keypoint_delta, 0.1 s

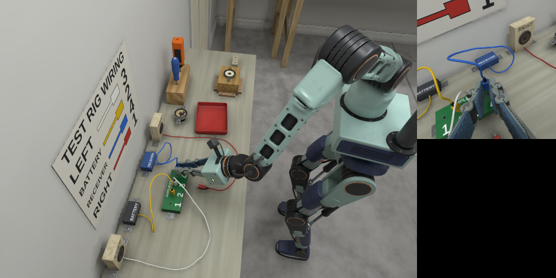R -70 829 550, -76 55 34, 41 1 91, 12. Camera 902, 2 78 63, 100 -2 0

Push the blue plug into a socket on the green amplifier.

R499501500505500510495499489
